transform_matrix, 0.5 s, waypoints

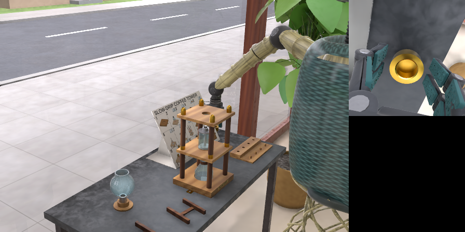R 788 -616 38, -1 0 -100, -7 -100 0, 71. Base. Camera -118 1305 919, 49 -79 -36, -85 -53 1
matrix: 0.998 -0.069 -0.009 0.788 -0.069 -0.998 -0.003 -0.616 -0.009 0.003 -1.000 0.038; gripper: 0.071
base: 0.000 0.000 0.000

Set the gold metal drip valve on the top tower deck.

matrix: 0.998 -0.069 -0.008 0.789 -0.069 -0.998 -0.003 -0.617 -0.008 0.004 -1.000 0.046; gripper: 0.038
